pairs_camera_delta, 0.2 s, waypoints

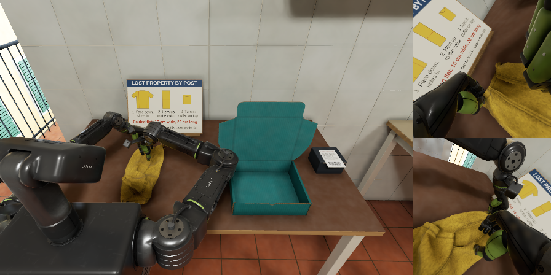R -278 83 1042, -2 79 62, -58 -51 63, 34, tips 15 22 124, 21 71 125, 4 71 125, -13 72 122, -28 74 109. L -347 39 1190, -2 82 57, -62 44 -66, 0, tips 14 -50 120, 20 -58 125, 4 -53 123, -13 -52 122, -28 -53 109. Base. Camera 1572, -1 -80 -60

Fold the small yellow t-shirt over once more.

R: position x=+25 y=-23 z=+32 rotation rx=-1.1 ry=+1.4 rz=-0.4 grip=+1 thumb thumb_x=+0 thumb_y=+0 thumb_z=+0 index index_x=+0 index_y=-1 index_z=+0 middle middle_x=+0 middle_y=+0 middle_z=+0 ring ring_x=+0 ring_y=+0 ring_z=+0 little little_x=+0 little_y=+0 little_z=+0 | L: position x=+0 y=+0 z=+0 thumb thumb_x=+7 thumb_y=-29 thumb_z=-20 index index_x=+0 index_y=+24 index_z=-11 middle middle_x=+1 middle_y=+8 middle_z=-4 ring ring_x=+0 ring_y=+0 ring_z=+0
